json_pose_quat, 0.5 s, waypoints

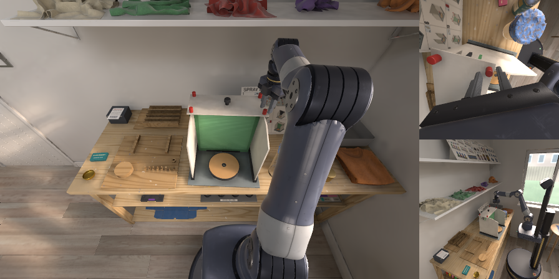R 573 -87 361, -1 0 -100, -87 -49 1, 34. Base. Head 0 49. Camera 20 153 786, 66 0 -75, 0 -100 0
{"arm": {"position": [0.573, -0.087, 0.361], "rotation": [0.004, 0.863, -0.506, -0.002], "gripper": 0.034}, "base": [0.000, 0.000, 0.000], "head": [0.001, 0.849]}

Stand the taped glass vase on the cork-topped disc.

{"arm": {"position": [0.539, -0.125, 0.377], "rotation": [0.080, 0.799, -0.594, 0.047], "gripper": 0.087}, "base": [0.000, -0.001, 0.000]}
